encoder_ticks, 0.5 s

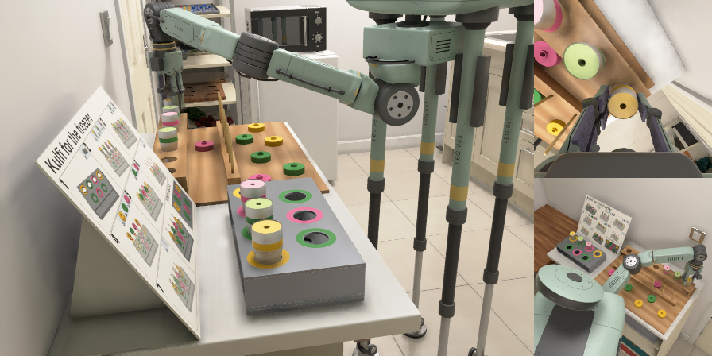R joints 25 111 89 57 73 103 74, 584 -517 969, 0 1 -100, 37 -93 -1, 43. Torso joints 577. Base. Camera 1209 808 1296, -54 -75 -37, -80 60 -4
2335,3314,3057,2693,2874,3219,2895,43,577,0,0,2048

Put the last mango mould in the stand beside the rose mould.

2422,3388,3054,2500,2874,3326,2983,38,577,0,0,2048
